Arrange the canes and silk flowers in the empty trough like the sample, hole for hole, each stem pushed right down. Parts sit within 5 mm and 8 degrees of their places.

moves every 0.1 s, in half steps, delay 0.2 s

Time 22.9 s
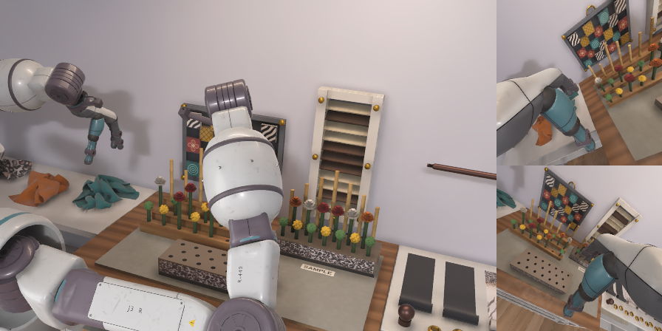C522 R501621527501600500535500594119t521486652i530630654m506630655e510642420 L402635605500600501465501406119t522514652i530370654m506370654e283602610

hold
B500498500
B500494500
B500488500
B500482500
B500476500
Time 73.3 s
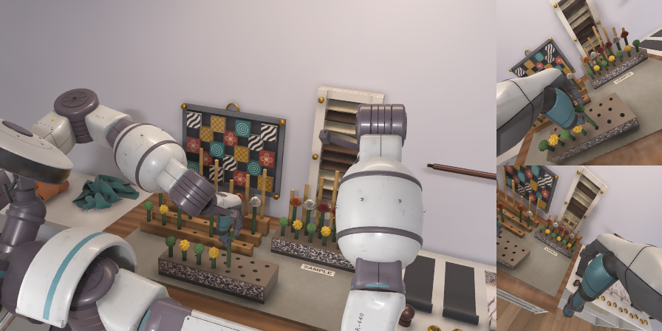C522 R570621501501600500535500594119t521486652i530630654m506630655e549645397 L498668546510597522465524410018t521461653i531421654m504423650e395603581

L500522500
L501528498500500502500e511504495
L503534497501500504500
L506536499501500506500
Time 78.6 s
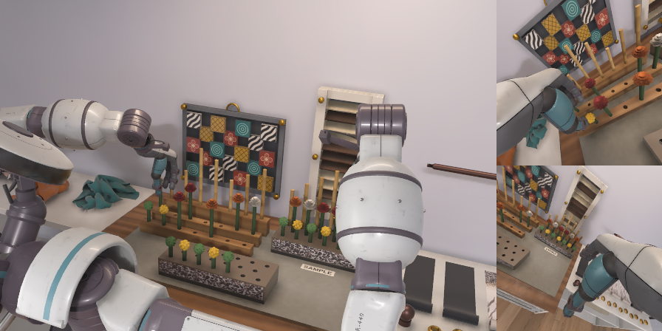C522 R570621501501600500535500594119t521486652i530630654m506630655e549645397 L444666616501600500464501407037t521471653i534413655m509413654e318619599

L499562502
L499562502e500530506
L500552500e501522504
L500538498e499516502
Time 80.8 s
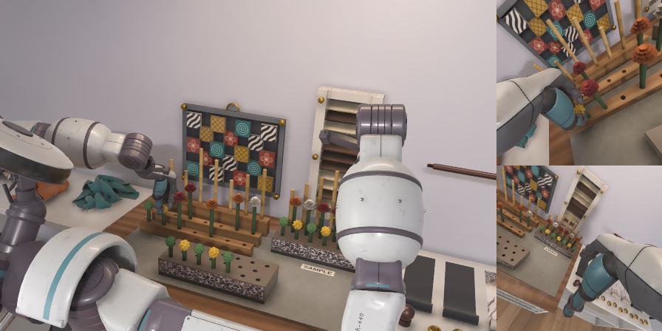C522 R570621501501600500535500594119t521486652i530630654m506630655e549645397 L444684616500600500464500407020t521462653i531420654m505421652e318627600

L500482500
L500460502
L500434502e500466494
L500418500e502456491
L500408500e500452490
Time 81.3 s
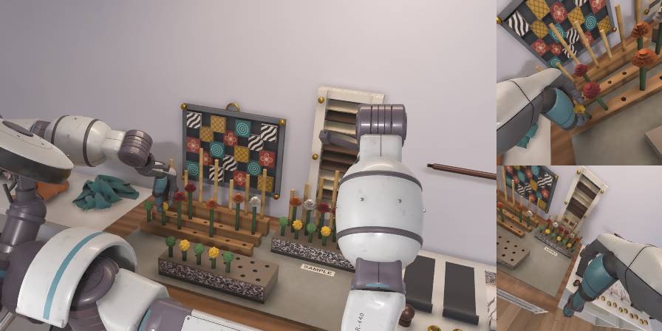C522 R570621501501600500535500594119t521486652i530630654m506630655e549645397 L444680616500600500464500407020t521462653i531420654m505421652e318626600

L500412500e506458490
L500410502e508458490
L502410500e508460490
L500408500e507456488
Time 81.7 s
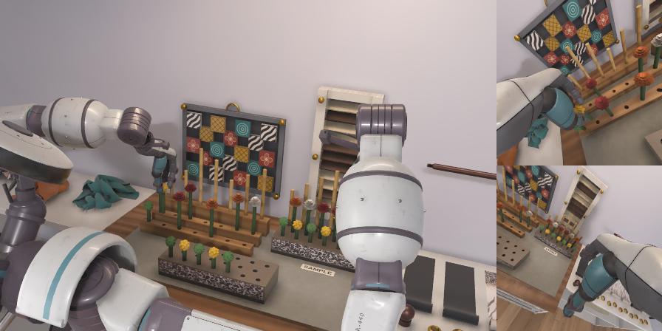C522 R570621501501600500535500594119t521486652i530630654m506630655e548645397 L444663616500600501464500407020t521462653i531420654m505421651e318617598

L505410495e512458489
L523424478e533460492
L549446457e558460494
L571478437e573466496
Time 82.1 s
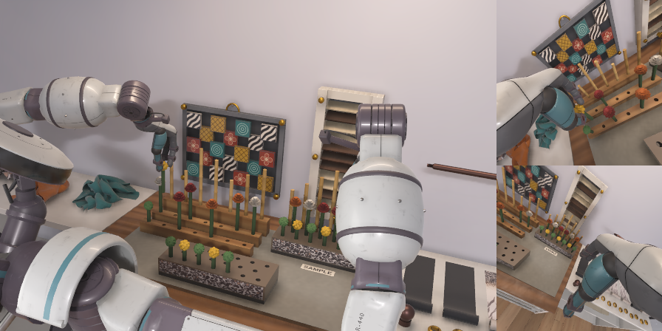C522 R570621501501600500535500594119t521486652i530630654m506630655e549645397 L444644616500600500464500407020t521462653i531420654m505421651e320608596

L583504426498500500500e584476498
L583520421e588486499
L582526422e592488496
L578528423e593492493
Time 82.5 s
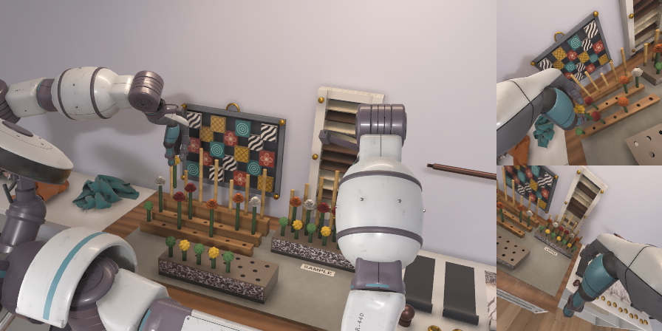C522 R570621501501600500535500594119t521486652i530630654m506630655e549645397 L457638604500600500464500407020t521462653i531420654m505421651e333602595

L578532423498500500500e591496492
L578534423e592502489
L578536423498500499500e593502485
L577536421498500499500e592502481
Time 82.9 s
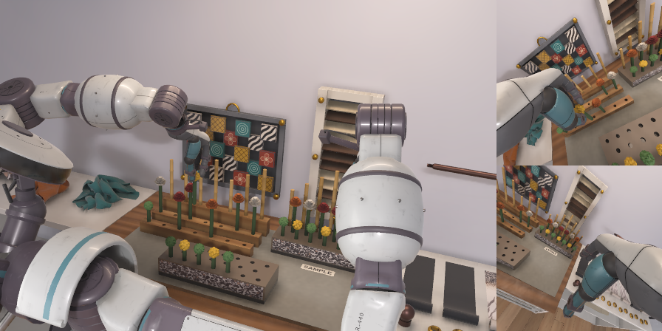C522 R570621501501600500535500594119t521486652i530630654m506630655e548645397 L473644589499600499464499407020t521462653i531420654m505421651e352600594

L575536420e593502477
L572538418e593508475
L570538419498500499500e592510471
L568540417e589514469
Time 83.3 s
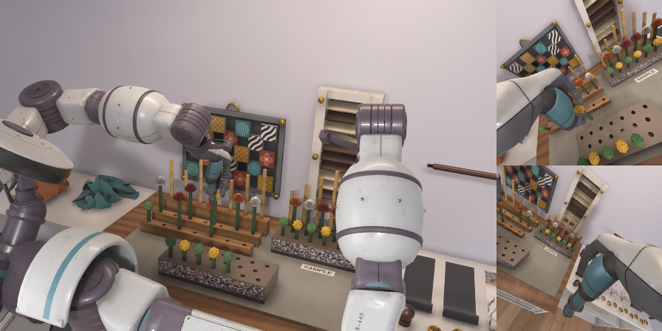C522 R570621501501600500535500594119t521486652i530630654m506630655e549645397 L489651573499600498464498407020t521462653i531420654m505421651e371600590

L564540416e586512466
L554538419e578512466
L542532428e564508468
L523524443
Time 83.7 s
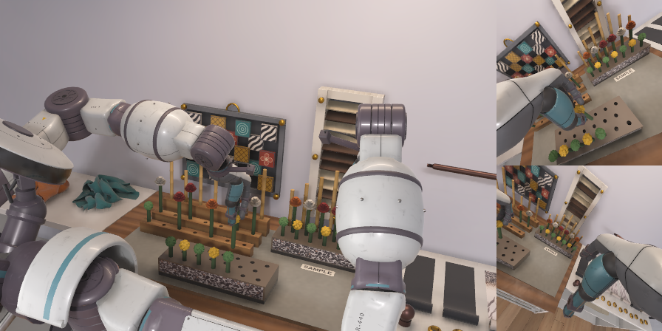C522 R570621501501600500535500594119t521486652i530630654m506630655e549645397 L503659555500600496464496407020t521462653i531420654m505421651e390602584

L509514461
L501506481
L499502494498500500500
hold
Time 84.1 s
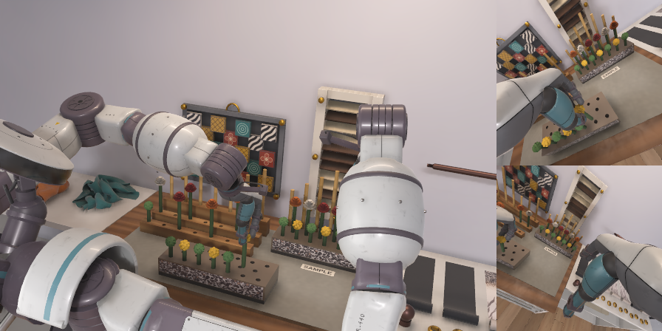C522 R570621501500600500535500594119t521486652i530630654m506630655e549645397 L509665543500600497464497407020t521462653i531420654m505421651e400604579

hold
hold
L500512502
L500524502
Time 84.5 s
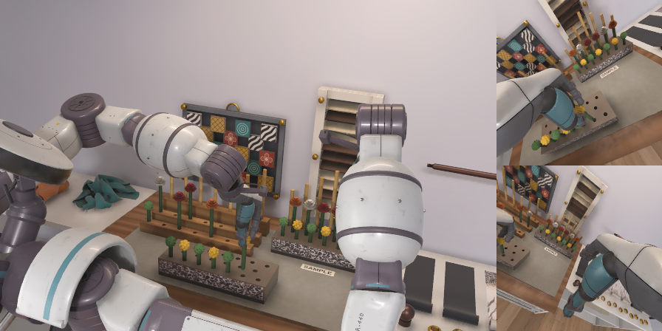C522 R570621501501600500535500594119t521486652i530630654m506630655e549645397 L509665542500600496464496407020t521462653i531420654m505421651e400604579

L500526502
L500520500
L500518500
L500522498
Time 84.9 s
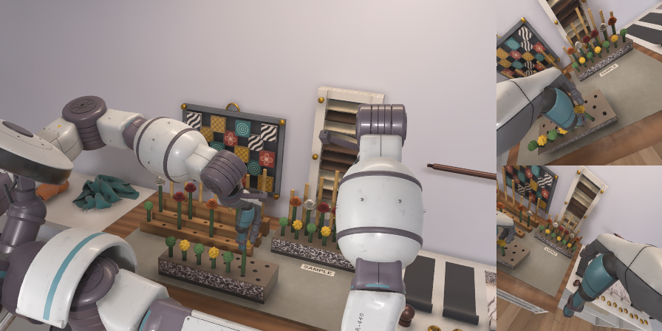C522 R570621501501600500535500594119t521486652i530630654m506630655e549645397 L509669543500600496464496407020t521462653i531420654m505421651e401606579

L500528498502500500500e502506501
L500534498504500499500e506506499
L499538496504500499500e510510498
L499538494504500499500e508514500
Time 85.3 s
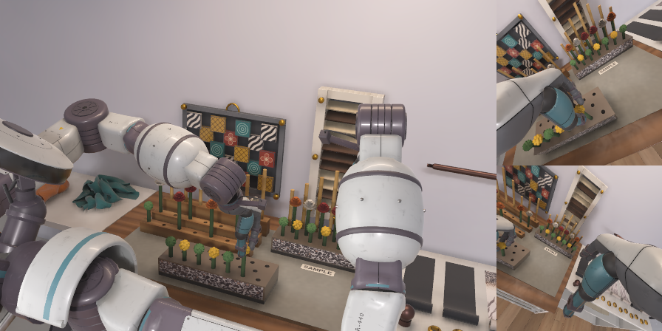C522 R570621501501600500535500594119t521486652i530630654m506630655e549645397 L509674543500600497464497407020t521462653i531420654m505421651e401608580

L500530498
L500520500
L500508500
L500502500
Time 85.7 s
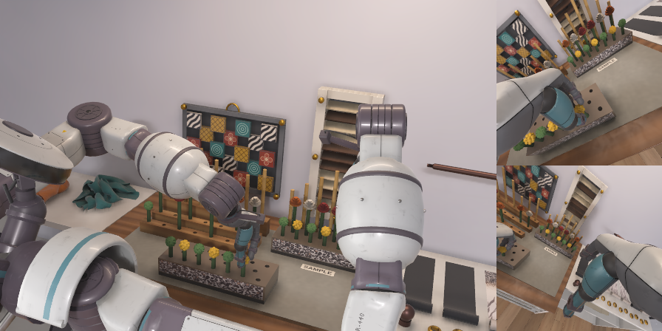C522 R570621501501600500535500594119t521486652i530630654m506630655e549645397 L509681542500600499464499407020t521462653i531420654m505421651e403610580

hold
hold
Lt498505500i500497500m500497500
Lt499505500m501497500
Lt499505500i499497500
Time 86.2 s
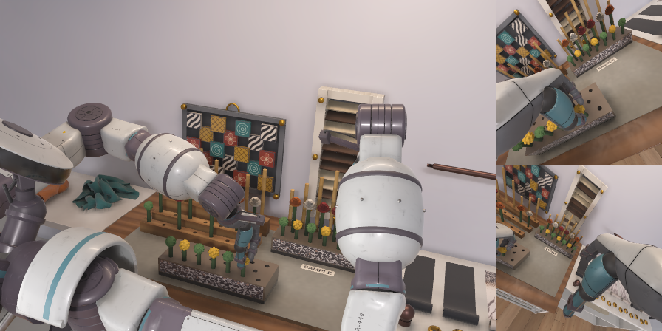C522 R570621501501600500535500594119t521486652i530630654m506630655e549645397 L509681542501600499464499407020t521462653i531420654m505421651e403611580

Lt499506500i499497500m501497500
Lt499506500i499496500m500496501
Lt499503500i500495501m500495502
Lm500494502
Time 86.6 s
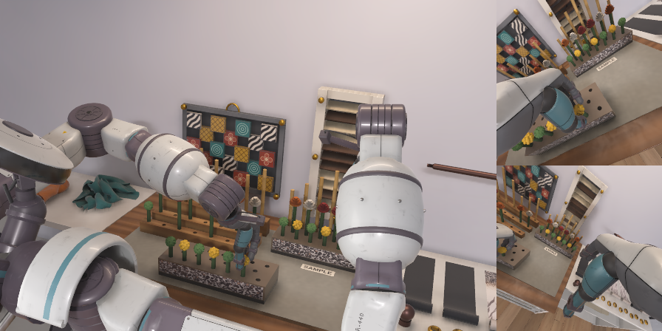C522 R570621501501600500535500594119t521486652i530630654m506630655e549645397 L509681542500600499464499407031t519469653i530416654m506418651e403611580

hold
Lm500497502
Lm500498501
Li499500500
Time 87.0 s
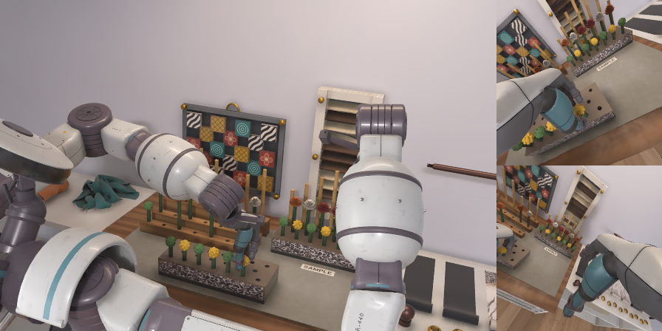C522 R570621501501600500535500594119t521486652i530630654m506630655e549645397 L509681542500600499464499407038t519471653i530412655m506411653e403611580

hold
hold
L500482500t502501500i504501500m504503500
L497462503
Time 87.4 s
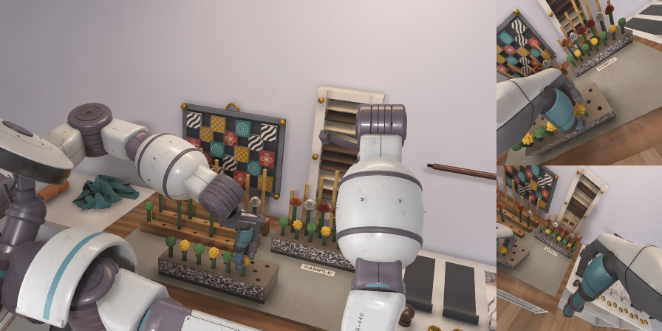C522 R570621501501600500535500594119t521486652i530630654m506630655e549645397 L509681542500600499464499407039t519471653i530412655m506410654e403611580

L480440519e469468508
L460436539502500500500t501500500e447462517
L441444560504500499500e425466529
L427460572506498499500e412478536
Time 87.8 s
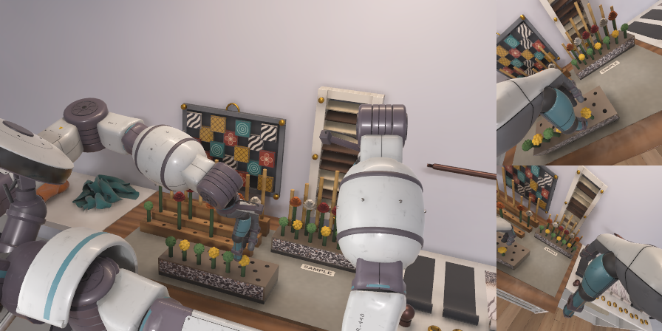C522 R570621501500600500535500594119t521486652i530630654m506630655e548645397 L507673544500600499464499407038t521472653i534412655m509413654e401608580

L423472579508498498500e404484538
L421480580508498498500e403488534
L420482578508496498500e402490531
L420486578510496498500e402492527
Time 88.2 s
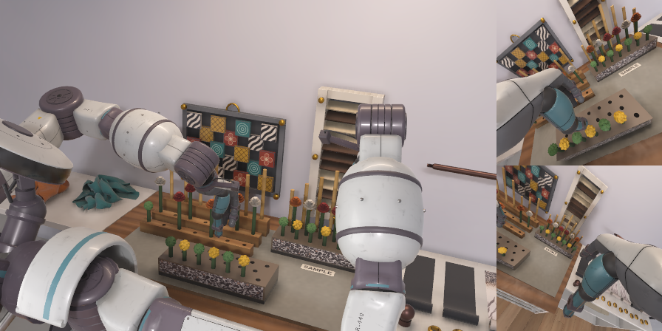C522 R570621501500600500535500594119t521486652i530630654m506630655e548645397 L492665559502600504465505406038t521471653i534412655m509413654e383603587

L421488580510496498500e401494523
L421492580510496498500e402502520
L419492580510496498500e399504517
L420496578510498498500e400508513
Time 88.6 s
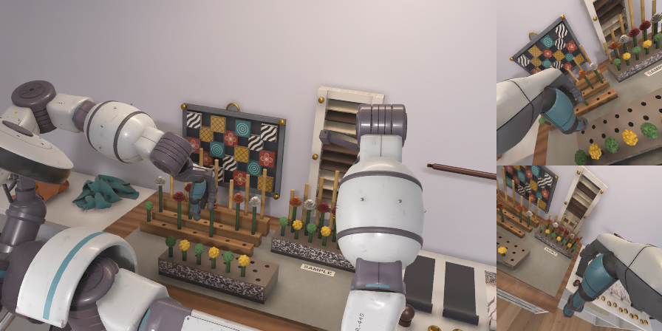C522 R570621501500600500535500594119t521486652i530630654m506630655e548645397 L476662576504599510468511406038t521471653i534412655m509413654e363601593

L420496578510498498500e399504507
L421500580510496498500
L419498580510496498500
L419504580510496498500e401520498
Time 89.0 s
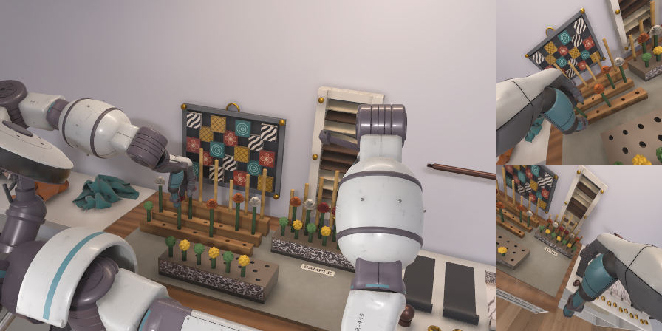C522 R570621501500600500535500594119t521486652i530630654m506630655e548645397 L460661592506598517470519407038t521471653i534412655m509413654e342602596

L421506580510498498500e403520493
L422508577508498498500e405524491
L427514570506498499500e415530490
L439518561504498499500e427524489
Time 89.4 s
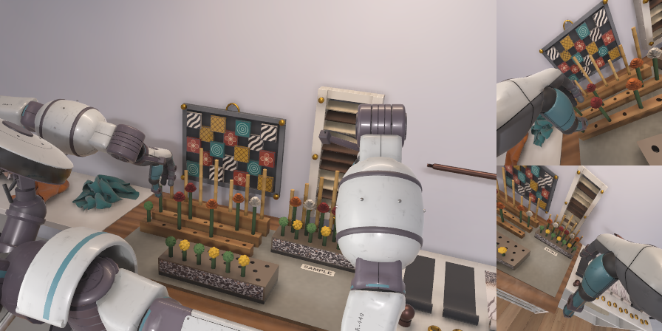C522 R570621501500600500535500594119t521486652i530630654m506630655e548645397 L443662609508597524472525407038t521471653i534412655m509413654e321606596

L457522544
L476520527
L490514511
hold
